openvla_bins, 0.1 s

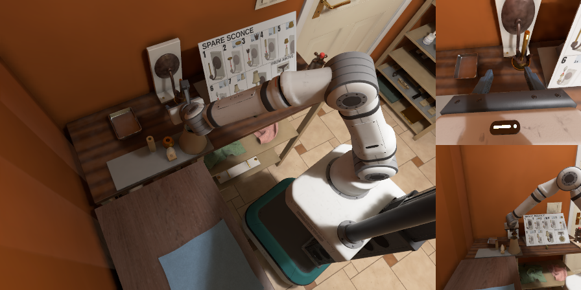R -135 -138 951, -39 -31 87, 88 -40 26, 66. Base. Camera 962, 7 -45 -89

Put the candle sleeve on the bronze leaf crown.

115 143 123 128 128 128 135 128 128 128
